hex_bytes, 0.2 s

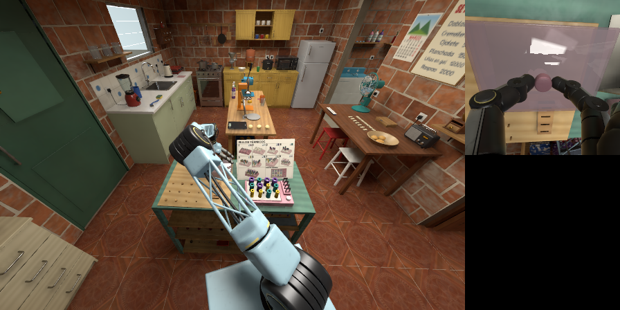R -124 795 857, 7 100 0, 100 -7 -6, 24, tips 0 -24 176, 30 124 157, 0 24 178, -30 124 157. Base. Head -15 41. Camera 1766, 0 65 76, 100 0 0

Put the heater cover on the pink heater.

800800800800800800F5A8008CB7AE8007AF84F8006C17678007C4832800800800800800
